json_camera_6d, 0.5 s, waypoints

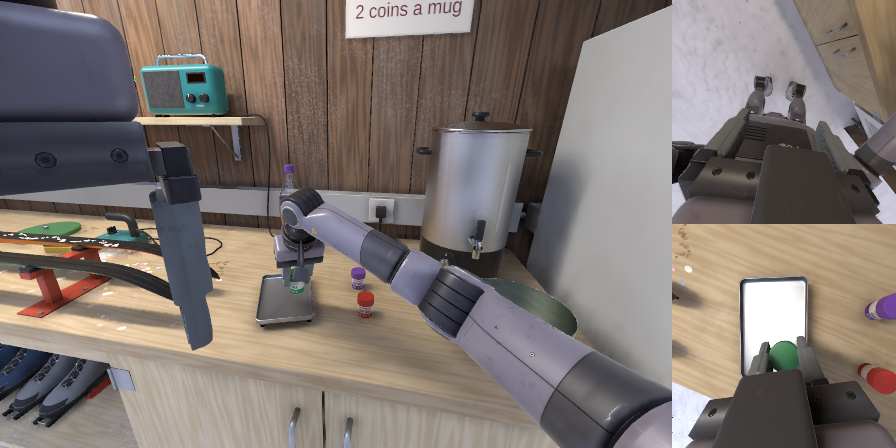R -90 121 652, -15 72 68, 95 -9 31, 36. L -117 56 121, 0 94 34, 83 -19 52, 94. Camera 418, 0 -94 -34
{"right": {"position": [-0.090, 0.121, 0.652], "rotation": [-0.283, -0.691, 0.665, 0.947, -0.093, 0.307], "gripper": 0.036}, "left": {"position": [-0.117, 0.056, 0.121], "rotation": [-0.558, -0.285, 0.779, 0.830, -0.193, 0.523], "gripper": 0.094}}

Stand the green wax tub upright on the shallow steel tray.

{"right": {"position": [-0.125, 0.136, 0.684], "rotation": [-0.200, -0.704, 0.681, 0.973, -0.062, 0.222], "gripper": 0.031}, "left": {"position": [-0.117, 0.056, 0.121], "rotation": [-0.558, -0.284, 0.780, 0.830, -0.194, 0.523], "gripper": 0.094}}
